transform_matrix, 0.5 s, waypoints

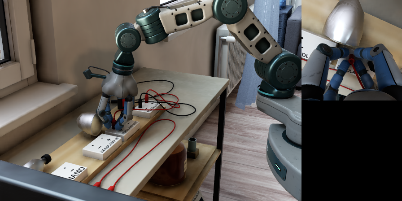R 625 -71 62, 17 -1 -99, -73 -67 -12, 22, tips 0 -21 157, 20 0 157, 0 20 157, -20 0 157. Base. Camera 517 1042 576, 0 -93 -37, -100 0 0
matrix: 0.660 -0.731 0.172 0.625 -0.741 -0.671 -0.008 -0.071 0.121 -0.122 -0.985 0.062; gripper: 0.022; thumb: 0.000 -0.021 0.157; index: 0.020 0.000 0.157; middle: 0.000 0.020 0.157; ring: -0.020 0.000 0.157
base: 0.000 0.000 0.000

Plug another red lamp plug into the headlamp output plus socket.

matrix: 0.660 -0.732 0.170 0.625 -0.741 -0.671 -0.009 -0.071 0.121 -0.121 -0.985 0.082; gripper: 0.029; thumb: 0.000 -0.025 0.157; index: 0.024 0.000 0.157; middle: 0.000 0.024 0.157; ring: -0.024 0.000 0.157
base: 0.000 0.000 0.001
